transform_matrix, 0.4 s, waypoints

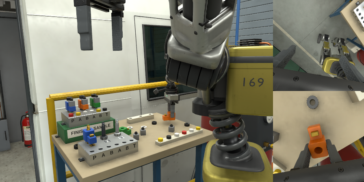R 259 -508 53, -1 0 -100, 51 -86 0, 37. L 225 257 412, 0 0 -100, 0 -100 0, 110. Base. Camera 0 643 391, 37 -91 -17, -93 -37 -2
right matrix: 0.861 0.509 -0.005 0.259 0.509 -0.861 0.002 -0.508 -0.003 -0.005 -1.000 0.053; gripper: 0.037
left matrix: 1.000 0.001 0.001 0.225 0.001 -1.000 0.000 0.257 0.001 0.000 -1.000 0.412; gripper: 0.110
base: 0.000 0.000 0.000

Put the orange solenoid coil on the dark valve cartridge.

right matrix: 0.593 0.805 -0.003 0.298 0.805 -0.593 -0.001 -0.424 -0.002 -0.002 -1.000 0.138; gripper: 0.000
left matrix: 1.000 0.001 0.001 0.225 0.001 -1.000 -0.001 0.257 0.001 0.001 -1.000 0.412
